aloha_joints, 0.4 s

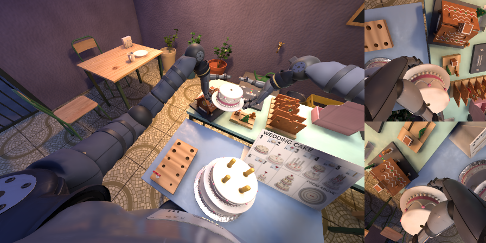R joints 102 44 -108 82 118 -55 137, 648 -151 417, 33 87 -36, -7 -36 -93, 96, tips 15 -20 119, 21 114 119, 4 114 121, -12 115 117, -28 112 97. L joints 62 4 -35 71 55 -93 146, 653 -55 417, 24 -90 -36, 3 -37 93, 96, tips 15 20 119, 21 -114 119, 4 -114 121, -12 -115 117, -28 -112 97. Torso joints 800. Base. Head 13 52. Camera 125 17 785, 60 14 -78, 22 -97 0
[1.081, 0.067, -0.617, 1.242, 0.964, -1.625, 2.540, 1.00, 0.015, 0.020, 0.119, 0.021, -0.114, 0.119, 0.004, -0.114, 0.121, -0.012, -0.115, 0.117, -0.028, -0.112, 0.097, 1.776, 0.774, -1.880, 1.435, 2.058, -0.958, 2.398, 1.00, 0.015, -0.020, 0.119, 0.021, 0.114, 0.119, 0.004, 0.114, 0.121, -0.012, 0.115, 0.117, -0.028, 0.112, 0.097, 0.800, 0.000, 0.000, 0.000, 0.227, 0.902]

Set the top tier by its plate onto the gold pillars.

[1.175, -0.026, -0.687, 1.148, 0.954, -1.581, 2.647, 1.00, 0.015, 0.020, 0.119, 0.021, -0.111, 0.121, 0.004, -0.114, 0.121, -0.012, -0.113, 0.118, -0.028, -0.112, 0.097, 1.796, 0.817, -1.849, 1.315, 2.141, -1.093, 2.218, 1.00, 0.015, -0.020, 0.119, 0.020, 0.111, 0.121, 0.004, 0.115, 0.121, -0.012, 0.113, 0.118, -0.028, 0.112, 0.097, 0.801, 0.000, 0.000, 0.000, 0.226, 0.902]
